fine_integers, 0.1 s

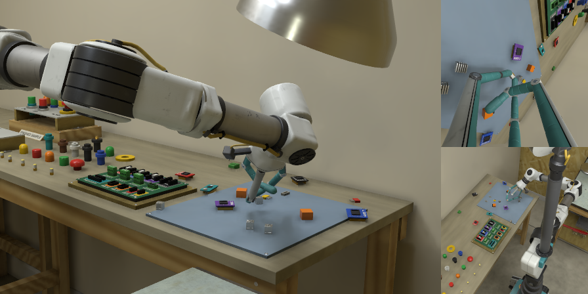R 496 -479 45, 39 56 -73, 73 30 61, 34, tips 0 -13 200, -38 -22 123, -10 7 201. Base. Camera -448 -1244 418, 72 66 -22, 67 -74 2
49567,-47877,4530,14444,24795,11243,3351,0,-1323,19951,-3815,-2218,12279,-1008,669,20083,0,0,0

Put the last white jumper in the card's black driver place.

49507,-44057,4846,7814,26809,10356,1889,0,-748,19767,-3770,-2215,12314,-426,-197,19767,-4,6,0
